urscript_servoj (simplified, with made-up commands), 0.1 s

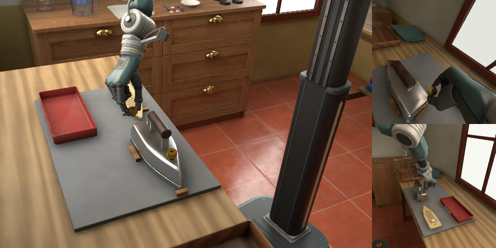R joints 76 50 -125 92 16 -9 97, 517 -160 121, -9 30 -95, 96 27 0, 9, tips 15 30 124, 15 65 125, 7 45 63, -10 42 56, -22 42 51. Torso joints 901. Base. Camera 946 622 669, -51 -66 -55, -81 59 5
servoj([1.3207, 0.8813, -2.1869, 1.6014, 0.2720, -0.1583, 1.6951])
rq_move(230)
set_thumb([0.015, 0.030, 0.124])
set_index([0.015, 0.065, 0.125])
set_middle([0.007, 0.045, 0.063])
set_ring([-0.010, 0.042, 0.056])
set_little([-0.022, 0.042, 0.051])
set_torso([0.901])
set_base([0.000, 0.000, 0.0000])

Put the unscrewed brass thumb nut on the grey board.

servoj([1.3371, 0.8231, -2.2298, 1.4504, 0.3271, -0.0590, 1.6988])
rq_move(255)
set_thumb([0.015, 0.036, 0.123])
set_index([0.016, 0.059, 0.123])
set_ring([-0.011, 0.042, 0.056])
set_little([-0.021, 0.041, 0.052])
set_base([0.000, 0.000, -0.0004])
